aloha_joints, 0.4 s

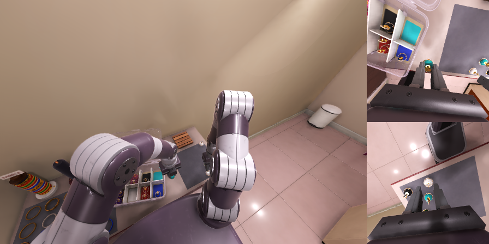R joints 34 12 32 126 -8 18 -14, 239 -323 925, -13 3 -99, 21 98 1, 30. L joints -52 22 21 105 1 33 -131, 285 -102 971, -1 0 -100, -3 -100 0, 19. Torso joints 737. Base. Camera 14 -38 1617, 64 -32 -70, -44 -90 0
[-0.905, 0.376, 0.359, 1.829, 0.020, 0.580, -2.279, 0.21, 0.597, 0.206, 0.555, 2.200, -0.147, 0.306, -0.245, 0.32, 0.737, 0.000, 0.000, 0.000]

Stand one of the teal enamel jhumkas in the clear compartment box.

[-0.706, 0.319, 0.370, 1.884, 0.000, 0.576, -2.692, 0.00, 0.600, 0.207, 0.556, 2.199, -0.150, 0.304, -0.245, 0.32, 0.737, 0.000, 0.000, 0.000]
